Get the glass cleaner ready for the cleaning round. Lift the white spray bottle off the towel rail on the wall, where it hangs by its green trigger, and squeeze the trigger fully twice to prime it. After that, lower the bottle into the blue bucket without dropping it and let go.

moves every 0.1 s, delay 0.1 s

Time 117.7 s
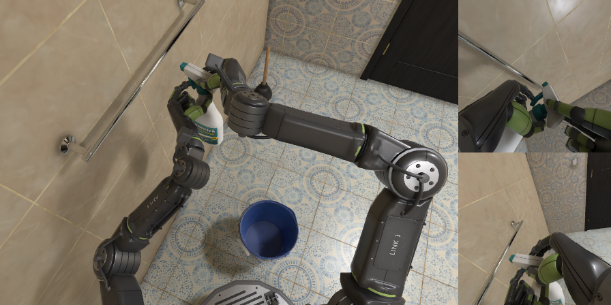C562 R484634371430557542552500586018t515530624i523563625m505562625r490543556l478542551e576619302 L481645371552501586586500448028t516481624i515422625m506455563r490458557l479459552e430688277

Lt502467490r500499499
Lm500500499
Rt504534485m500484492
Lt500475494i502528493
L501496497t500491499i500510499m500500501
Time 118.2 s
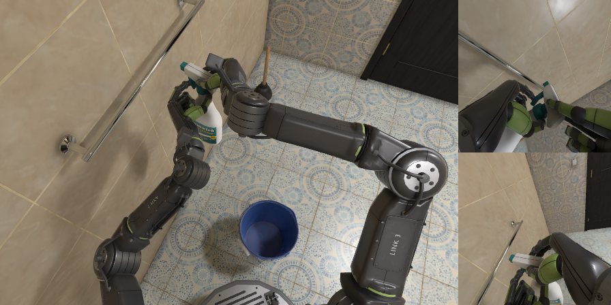C562 R484634371430557542552500586018t515530624i523563625m505562625r490543556l478542551e576619302 L481645371551501586586499449027t517481624i517422625m506455563r490458556l478458551e430688277

L500496496502501500500t500501500i500499500m500500501
L499496497t500503500i501497500
L498497498t500500499i501503500
L498497499t500499499i501506500
L497497499t500508500i501500501m500501503r500501502l500501501
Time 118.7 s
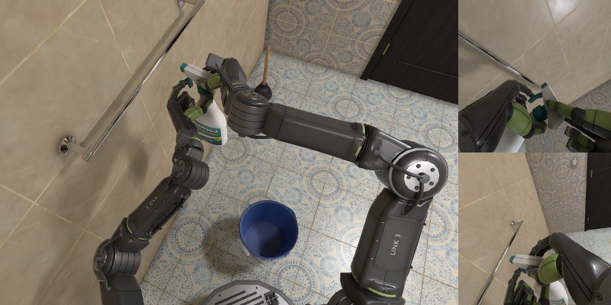C562 R484634371430557542552500586018t515530624i523562625m505562625r490543556l478542551e576619302 L481645371552499585585500448038t516486624i515413625m506455563r490458556l478458551e430689277

L497497499i501499500m500501506r500503503l501503503
L497497499t500510500i501497500m500501507r500502506l500501504
Lt499504500m500500506l500501503
Lt499501500i500499500m500500505r500500503l500500502
Lt499495500i499505500m500500504r500500505l501501505
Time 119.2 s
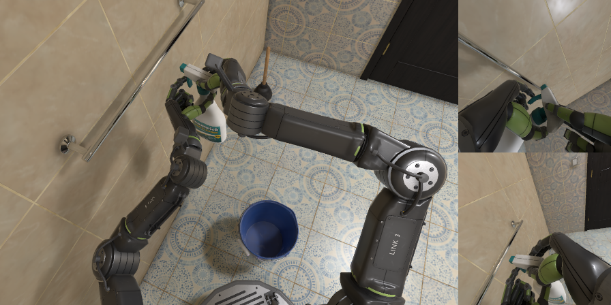C562 R484635371430557542552500586018t514530624i523562625m505563625r490543556l478542551e576619302 L480644372552499585585500448048t515496624i516410625m506457572r490460562l478460555e430688276

Lt500491500i500509500m500500501r500500503l501501504
Lt500496500i500504500m500500501r500500503
Lt500491500i500510500m500500499r500499500
L500499498t500497500i500505500m500500501r500500501
Lt500487499i500514499m500500498r500499498l500499499
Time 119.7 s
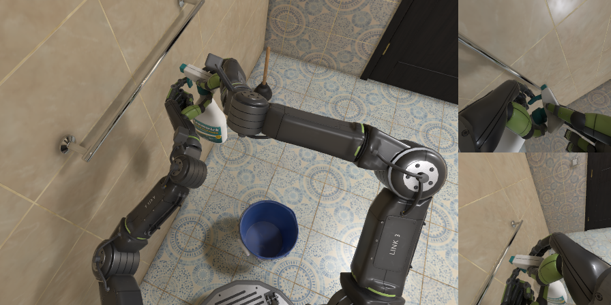C562 R484635371430557542552500586018t514530624i523562625m505563625r490543556l478542551e576619302 L480644372552499585585500448039t515489624i515415625m506457574r490460565l479461559e430688276

Lt501478497i502522497m500500497r500500497l501500497
Lt501476497i502525497
L500499497t501474495i503526496m500500497r500500497l501500497
L501498497i502522496m500500497r500500497
L502498497m500500497l500500498
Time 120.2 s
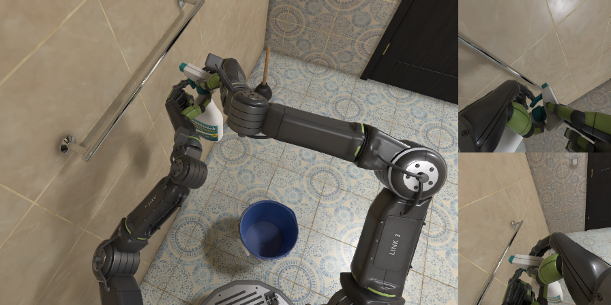C562 R484635371430557542552500586018t514530624i523562625m505563625r490543556l478542551e576619302 L480645372552499585585500448029t515484624i515423625m506457570r490460562l479461556e430689276

L502498496t501480496i502519497m500500497r500500497l500500498
L502498496t501476495i503523495m500500497l500500498
L502498497t501472493i504529493m500500497r500499497l500499498
L502498497t501471492i504530492m500500497
Lt501465489i505537488m500499498l500499499
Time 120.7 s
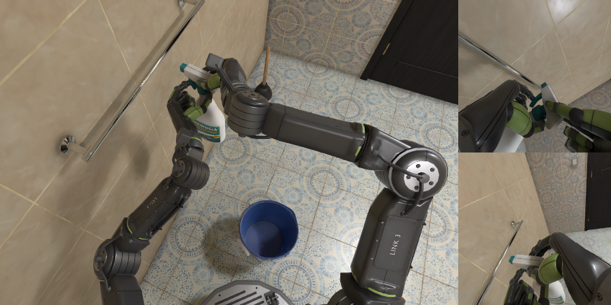C562 R484634371430557542552500586018t513530624i523562625m505563625r490543556l478542551e576619302 L481645371552499585585500448028t516482624i515421625m506457565r490459558l479460553e430689277

Lm500499498r499499499l500499499
hold
Rt507534485
Lt500474493i505528493r500499499
L500499498500500501500t500491499i502510499r501500500
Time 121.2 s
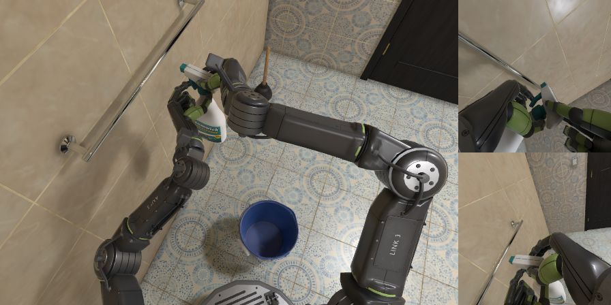C562 R484635371430557542552500586018t513530624i523562625m505563625r490543556l478542551e576619302 L481645371552499585585500448028t516481624i513422625m506456563r490458557l478459552e430689277

Lt500501500i500499500
L499499499t500503500i499498500r500501500
L498499499t500501500i500502500
L498499499t499500500i500504500
L497499500t499507499i501498500m500501503r500501502l500501502
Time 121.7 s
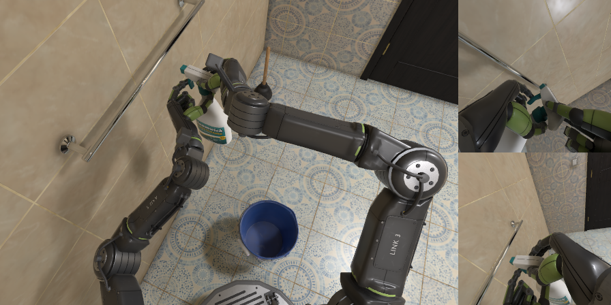C562 R484635371430558542552500586018t514530624i523562625m505563625r490543556l478542551e576619302 L481645371552500585585500448038t517487624i513413625m506456563r490459557l478459551e430689277

L497499500t498508499i501498500m500500506r500500504l501502503e498497500
L497499499t499510500i502495501m500500507r500501503l500501505e498497500
Lt499505500m500500506r500500506e498497500
Lt500501500i501500500m500500505l500500502
L499498499m500500504r500500504l500500502
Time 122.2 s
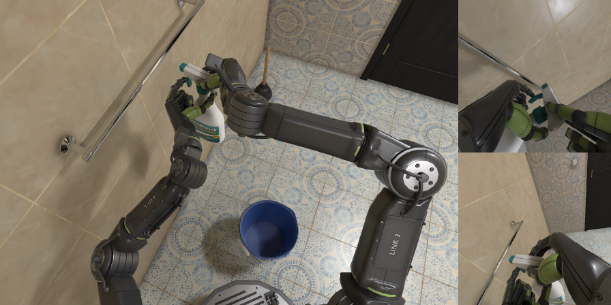C562 R484635371430557542552500586018t514530624i523562625m505563625r490543556l478542551e576619302 L480645372552500585585501448050t515497624i515408626m506456571r490460562l478460556e429688276

Lm500500503r500500502
Lt500500501i500501500r500500502l500500502
L499499497t500505501i500495500
R502497501 L496499492t500506500l501500501
R504498504 L492499487t500505500i500495500l501500501
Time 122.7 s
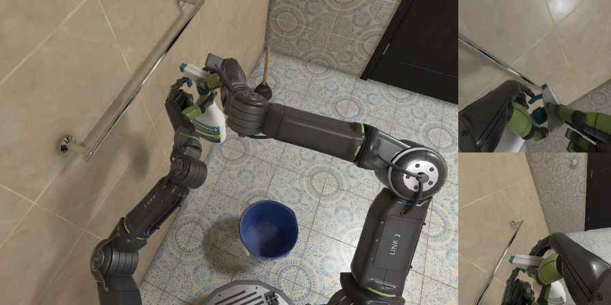C562 R484635371430557542552500586018t514530624i523562625m505563625r490543556l478542551e576619302 L480645372552500585585501448051t515498625i515408625m506456574r490460566l478461559e429688276

R507502505500501500500 L488498479
R510507504500502500500 L485498473
R512513501500504500500 L483499471
R513519498500505500500 L484499473e480505487
R516526496500506500500 L487498479
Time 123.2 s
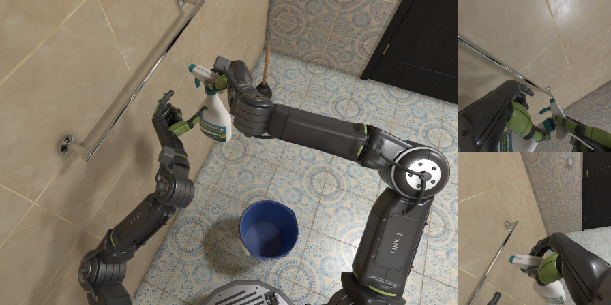C562 R489640374432558545555500583018t514530624i523562625m505563625r490543556l478542551e579621303 L473645360552500585585501448057t515502624i515404625m506456574r490460566l479461559e421692271

R518531495500507500500e509505501 L492499486
R519537491500509499500e507505502 L497499492
R518541485500510499500e504506504
R516544482499510500500e501507505
R516544481499510500500e498508506 L499499499
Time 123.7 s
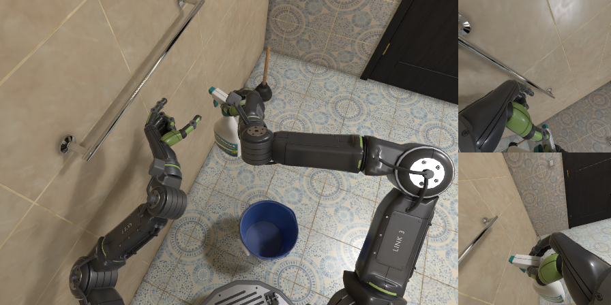C562 R499661370440558555568500574018t514530624i523562625m505563625r490543556l478542551e584624305 L470645355552500585585500448057t515502624i515404625m506456574r490460566l479461559e416692268

R516543480499510499500e495509508
R516544481499510499500e492510510
R516544482500510500500e489512511
R517544482500511500500e486513512
R517544482499511500500
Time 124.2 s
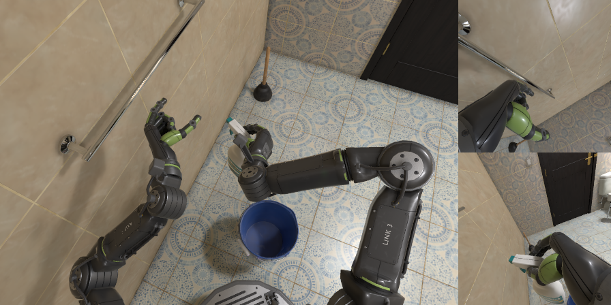C562 R509687361452559565580500560018t514530624i523562625m505563625r490543556l478542551e581629309 L470645355552500585585501448057t515502624i515404625m506456574r490460566l479461559e416692268

R517543483499510499500t508534485
R517544483499510499500
R517544484500511500500
R518544484500511500500
R518544484499510500500
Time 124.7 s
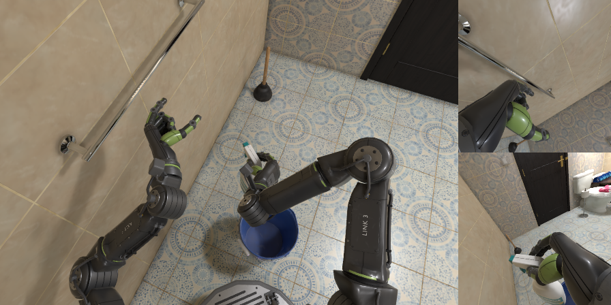C562 R519712353465559573590500543018t515530624i523563625m505563625r490543556l478542551e572641317 L470645355552500585585501448057t515502624i515404625m506456574r490460566l479461559e416692268

R518544484499510500500e483532510
R519544485499511499500
R519544486499511499500
R519544486499511500500
R519543487500510500500
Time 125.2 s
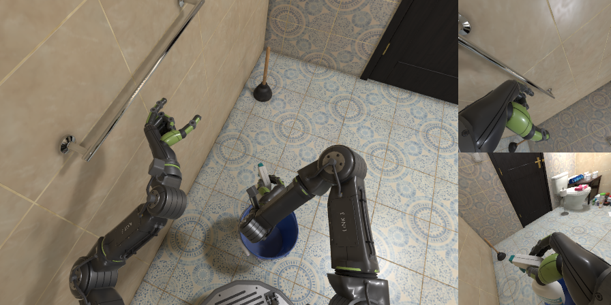C562 R529738346481561577597500525018t515530624i523563625m505563625r490543556l478542551e565660323 L470645355552500585585501448057t515502624i515404625m506456574r490460566l479461559e416692268

R519543487500510500500
R518540487499510500500
R516537488499509500500
R514532489499508500500
R513527491499506500500
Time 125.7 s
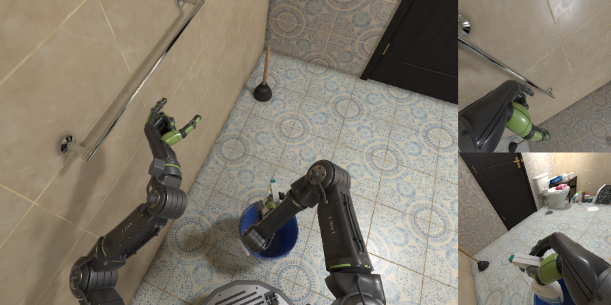C562 R540762340495561579600500507018t515530624i523562625m505563625r490543556l478542551e562680323 L470645355552500585585501448057t515502624i515404625m506456574r490460566l479461559e416692268

R510520493500505500500
R507515494500504500500
R504509495500503500500
R503505497
R501501498
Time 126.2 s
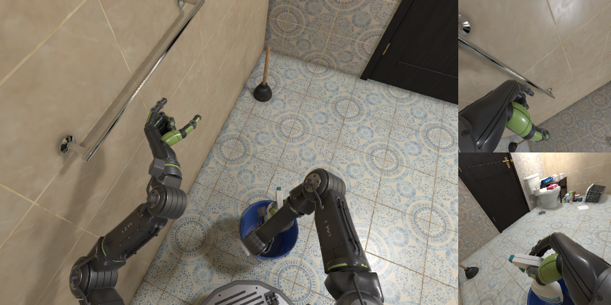C562 R544772338501561579600500499018t515530624i523562625m505563625r490543556l478542551e562690322 L470645355552500585585501448057t515502624i515404625m506456574r490460566l479461559e416692268

Rt506534485i498481492
hold
hold
hold
hold
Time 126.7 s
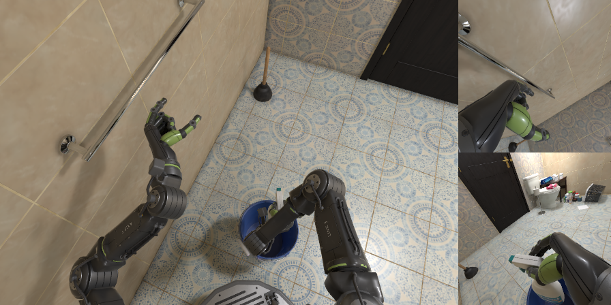C562 R544773338501561579600500499018t514530624i523562625m505563625r490543556l478542551e562691321 L470645355552500585585501448057t515502624i515404625m506456574r490460566l479461559e416692268

R500497500
hold
hold
hold
R499498498 L499500498
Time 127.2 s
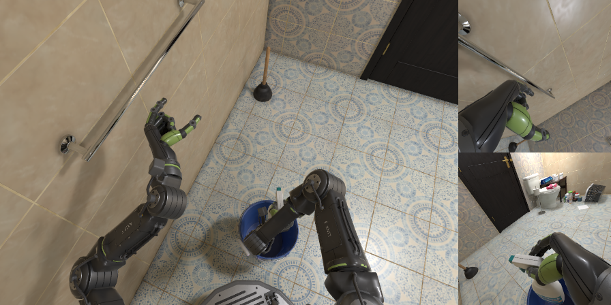C562 R544773338501561579600500499018t514530624i523562625m505563625r490543556l478542551e562691321 L470645355552500585585501448057t515502624i515404625m506456574r490460566l479461559e416693268

R499502498e497503500 L499504498e500506499
R500509499e498510501 L499511498e500513500
R500515499e500517501 L500517499e500519500
R500520498e500522500 L500522499e500523500
R500524499e498525499 L500525498e500526498
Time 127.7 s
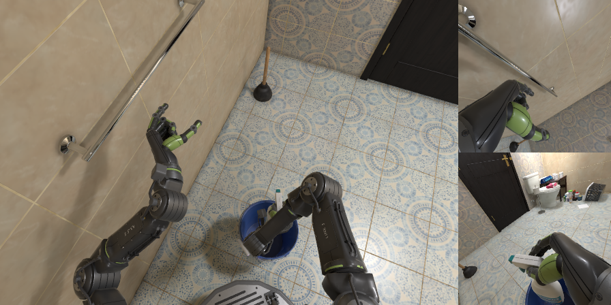C562 R544779338501561579600500499018t514530624i523562625m505563625r490543556l478542551e561695321 L470651355552500585585501448057t515502624i515404625m506456574r490460566l479461559e416698268

R500522499e499523499 L499524498e500525498
R499516499e500519500 L499519499e500520500
R499515499e500518501 L500517499e500519500
R500517498e500519500 L500519498e500520500
R500517499e500519500 L500518498e500520500
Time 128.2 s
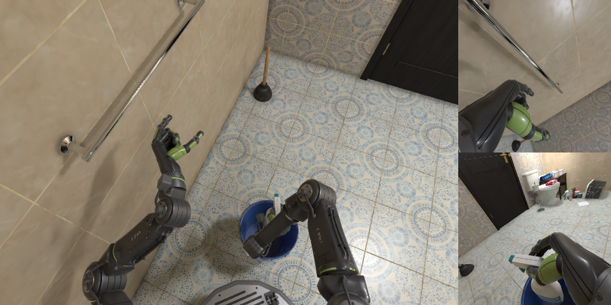C562 R544791338501561579600500499018t514530624i523562625m505563625r490543556l478542551e561708321 L470664355552500585585501448057t515502624i515404625m506456574r490460566l479461559e416710267

R500517499e500519500 L499518499e500520500
R499515499e500518501 L499517499e500518500
R499516499e500519500 L500519498e500520500
R500516499e500519500 L500518498e500520500
R500517499e500519500 L500518499e500520500
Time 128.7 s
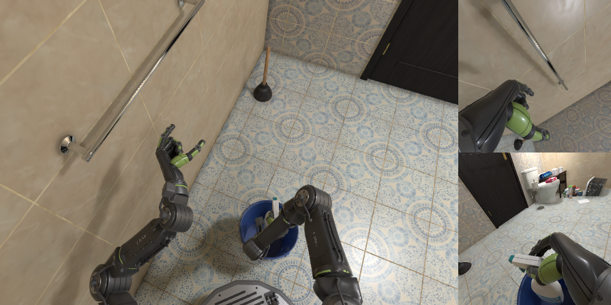C562 R544802338501561579600500499018t514530624i523562625m505563625r490543556l478542551e561718321 L470675355552500585585501448057t515502624i515404625m506456574r490460566l479461559e416721267

R500516499e500519500 L499518499e500519500
R500516498e500518500 L499518499e500519500
R500513498e501517501 L500515498e500517500
R499509499e502513502 L500510498e500514502
L500504498e501509502
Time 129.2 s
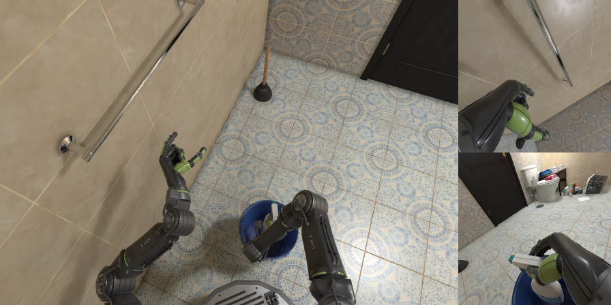C562 R544812338501561579600500499018t514530624i523562625m505563625r490543556l478542551e561729321 L470684355552500585585501448057t515502624i515404625m506456574r490460566l479461559e416731267

R500498499 L499500499e499502500
hold
hold
hold
R500502499
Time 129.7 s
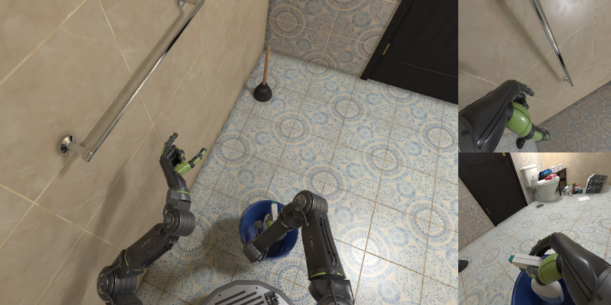C562 R544812338501561579600500499018t514530624i523562625m505563625r490543556l478542551e561730322 L470685355552500585585501448057t515502624i515404625m506456574r490460566l479461559e416732268

R500507499
R500512498
R500517499
R500523499
R500527499
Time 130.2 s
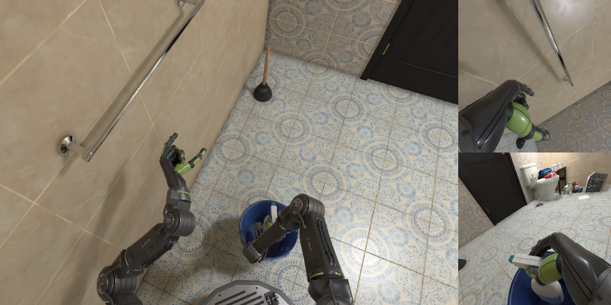C562 R544820338501561579600500499018t514530624i523562625m505563625r490543556l478542551e560735320 L469685355552500585585501448057t515502624i515404625m506456574r490460566l479461559e416732268

R500532498
R500534498
R500534499e497531485
R500532499e500530484
R501527499
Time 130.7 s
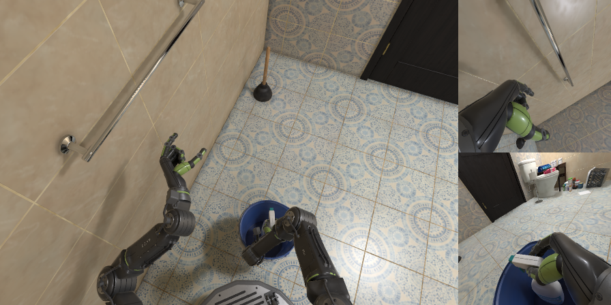C562 R544839338501561579600500499018t514530624i523562625m505563625r490543556l478542551e556749314 L469685355552500585585501448057t515502624i515404625m506456574r490460566l479461559e416732268

R501521499500500500500
R500518499
R500516499
R500510499
R500504499e502507495
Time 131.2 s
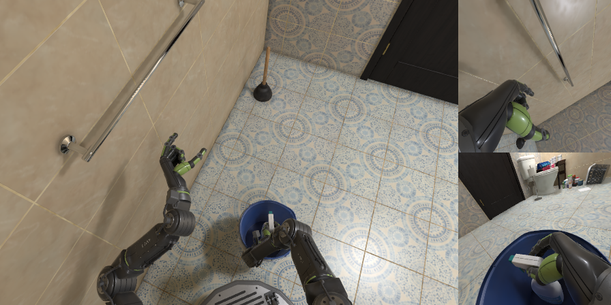C562 R545852338501561579600500498018t514530624i523562625m505563625r490543556l478542551e554760307 L470685355552500585585501448057t515502624i515404625m506456574r490460566l479461559e416732268

R500502499e504507495
R500501499e504506496
R500500499
hold
hold
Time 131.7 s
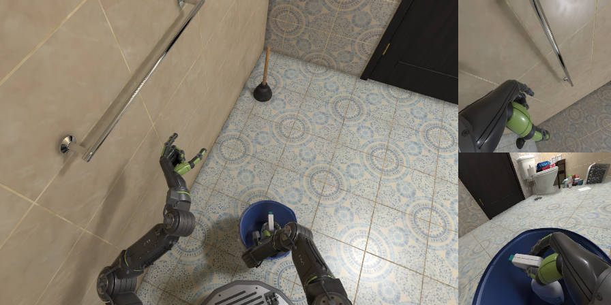C562 R545853338501561579600500498018t515530624i523562625m505563625r490543556l478542551e555763305 L469685355552500585585501448057t515502624i515404625m506456574r490460566l479461559e416733268

R500501500
R500503500
R500504499m500485493
R500505499
R500505499499500500500
hold
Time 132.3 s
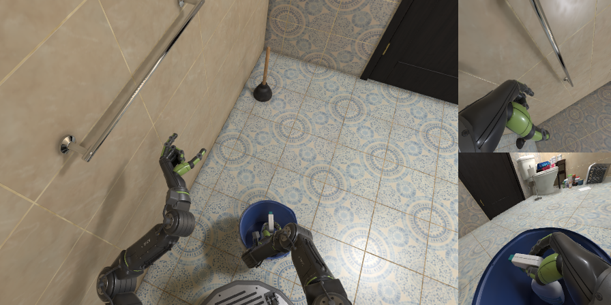C562 R545854338501561580600500498018t516530624i524562625m506562625r490543556l478542551e554763304 L469685354552500585585501448057t515502624i515404625m506456574r490460566l479461559e416733268

hold
R500502499t502532487i497482493m499487495
Rt501523492i498487496m500491497
R501502500t500508498i499496499m500497499
Rt501499500i500501500m500501500
R500502500t500497500i500503500m500503500
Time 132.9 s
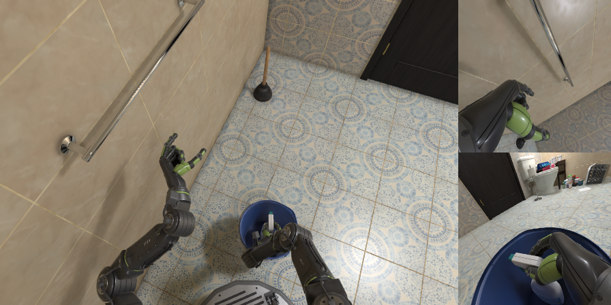C562 R545854338502561579600499498019t517529625i524563625m507562625r490543556l478542551e554763304 L469685355552500585585501448057t515502624i515404625m506456574r490460566l479461559e416733268

Rt500496500i500505500m500505500
Rt499487500i500514500m500515500r500498504l500498503
Rt498488499i500511500m499511500r500499504l501497505
Rt498493500r500498507l501497505
Rt499499500r500500504l501499505
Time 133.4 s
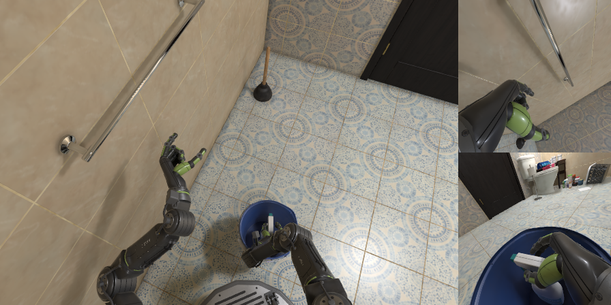C562 R545854338501561579600500498042t516518625i524575625m507575625r490542559l478540553e554763304 L469685355552500585585501448057t515502624i515404625m506456574r490460566l479461559e416733268

Rt499502500r500500504
R500498499t500496500i500505500m500506500r500500502l500500503
R500494495t500484500i500517500m500518500r500500502
R500489491t500483500i500517500
R500483486r500499501
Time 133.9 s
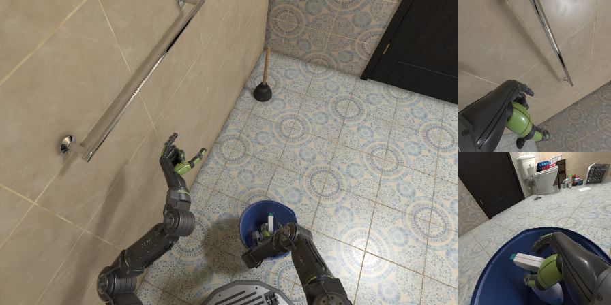C562 R544854337501562579600500498056t515512625i524582626m506583625r490541564l479539559e555763304 L469685355552500585585500448057t515502624i515404625m506456574r490460566l479461559e416733268

R499477483r500499501
R499471481
R500465482r500500501
R500460484
R499458487
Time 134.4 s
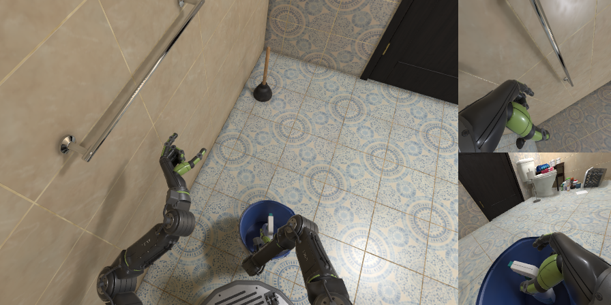C562 R544840328501562579600500499080t515499624i524594625m506594625r490540566l478539559e559756310 L469685355552500585585501448057t515502624i515404625m506456574r490460566l479461559e416733268

R499462490
R500468492
R500477494
R500484496
R500492497
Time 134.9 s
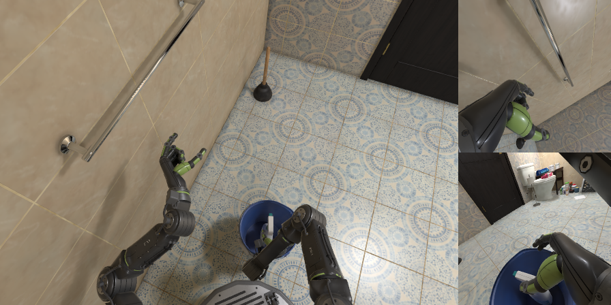C562 R544822323501562579600500499080t515499624i524594625m506594625r490540566l478539559e564747315 L469685355552500585585501448057t515502624i515404625m506456574r490460566l479461559e416733268

R500497499
hold
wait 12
R500500500
hold
hold
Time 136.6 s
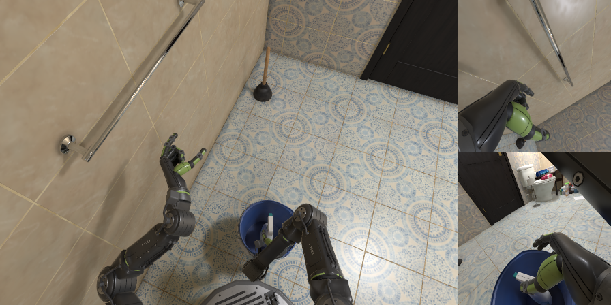C562 R544821322501562579600500498080t515499624i524594625m506594625r490540566l478539559e564746315 L469685355552500585585501448057t515502624i515404625m506456574r490460566l479461559e416733268

hold
hold
hold
hold
hold
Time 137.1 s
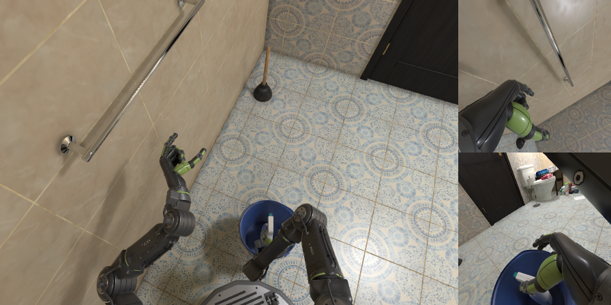C562 R544821322501562579600500499080t515499624i524594625m506594625r490540566l478539559e564747315 L469685355552500585585501448057t515502624i515404625m506456574r490460566l479461559e416733268

done
